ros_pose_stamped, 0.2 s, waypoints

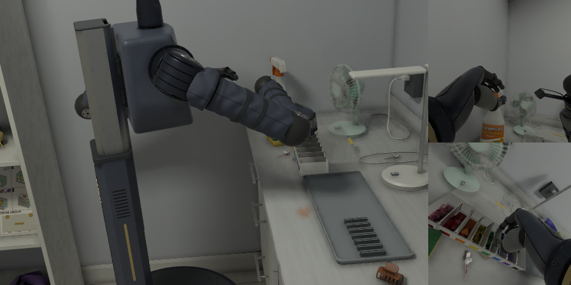R 516 4 78, 10 -3 -99, 95 -30 10, 6, tips 15 32 124, 15 61 125, 6 44 75, -9 40 66, -21 39 60. L 354 242 231, 89 -43 -13, -32 -40 -86, 15, tips 15 -32 124, 21 -62 125, 4 -62 125, -13 -62 121, -28 -64 109. Base. Camera -164 -1438 753, 23 89 -39, 96 -28 -8
right_pose: {position: {x: 0.5161, y: 0.0043, z: 0.0780}, orientation: {x: 0.807, y: 0.588, z: 0.030, w: 0.042}}
right_gripper: {position: 0.0057}
right_thumb: {thumb_x: 0.0150, thumb_y: 0.0319, thumb_z: 0.1241}
right_index: {index_x: 0.0154, index_y: 0.0614, index_z: 0.1250}
right_middle: {middle_x: 0.0063, middle_y: 0.0439, middle_z: 0.0748}
right_ring: {ring_x: -0.0095, ring_y: 0.0399, ring_z: 0.0658}
right_little: {little_x: -0.0209, little_y: 0.0387, little_z: 0.0599}
left_pose: {position: {x: 0.3541, y: 0.2421, z: 0.2312}, orientation: {x: -0.552, y: 0.512, z: -0.629, w: 0.193}}
left_gripper: {position: 0.0146}
left_thumb: {thumb_x: 0.0146, thumb_y: -0.0319, thumb_z: 0.1238}
left_index: {index_x: 0.0214, index_y: -0.0615, index_z: 0.1253}
left_middle: {middle_x: 0.0036, middle_y: -0.0617, middle_z: 0.1252}
left_ring: {ring_x: -0.0126, ring_y: -0.0622, ring_z: 0.1212}
left_little: {little_x: -0.0276, little_y: -0.0636, little_z: 0.1094}
base: {forward: 0.0000, left: 0.0000, turn_left: 0.000}

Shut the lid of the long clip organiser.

right_pose: {position: {x: 0.5272, y: 0.0020, z: 0.0818}, orientation: {x: 0.808, y: 0.589, z: 0.017, w: 0.024}}
right_gripper: {position: 0.0157}
right_thumb: {thumb_x: 0.0150, thumb_y: 0.0229, thumb_z: 0.1241}
right_index: {index_x: 0.0154, index_y: 0.0714, index_z: 0.1250}
right_middle: {middle_x: 0.0063, middle_y: 0.0437, middle_z: 0.0749}
right_ring: {ring_x: -0.0095, ring_y: 0.0399, ring_z: 0.0657}
right_little: {little_x: -0.0207, little_y: 0.0391, little_z: 0.0595}
left_pose: {position: {x: 0.3540, y: 0.2419, z: 0.2312}, orientation: {x: -0.552, y: 0.512, z: -0.629, w: 0.193}}
left_gripper: {position: 0.0147}
left_thumb: {thumb_x: 0.0152, thumb_y: -0.0316, thumb_z: 0.1241}
left_middle: {middle_x: 0.0037, middle_y: -0.0618, middle_z: 0.1252}
left_little: {little_x: -0.0275, little_y: -0.0636, little_z: 0.1094}
